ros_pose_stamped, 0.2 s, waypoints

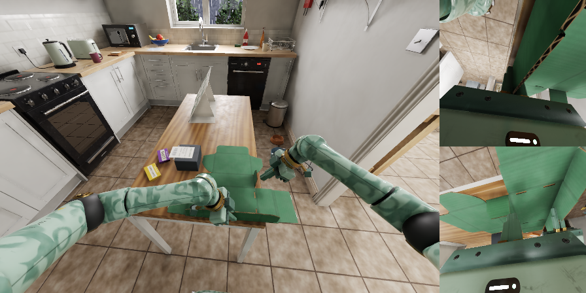R 524 -138 96, 0 52 -86, -100 0 0, 0. L 383 -20 29, 1 -50 -87, 100 2 0, 3. Base. Camera 157 8 596, 73 7 -68, 10 -100 0
right_pose: {position: {x: 0.5242, y: -0.1378, z: 0.0964}, orientation: {x: -0.680, y: 0.682, z: 0.189, w: 0.189}}
right_gripper: {position: 0.0000}
left_pose: {position: {x: 0.3825, y: -0.0204, z: 0.0287}, orientation: {x: 0.678, y: 0.688, z: -0.180, w: 0.185}}
left_gripper: {position: 0.0027}
base: {forward: 0.0000, left: 0.0000, turn_left: 0.000}

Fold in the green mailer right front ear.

right_pose: {position: {x: 0.4786, y: -0.1603, z: 0.0969}, orientation: {x: -0.680, y: 0.684, z: 0.188, w: 0.183}}
left_pose: {position: {x: 0.3821, y: -0.0200, z: 0.0256}, orientation: {x: 0.680, y: 0.686, z: -0.183, w: 0.182}}
left_gripper: {position: 0.0000}
base: {forward: 0.0000, left: -0.0001, turn_left: 0.000}
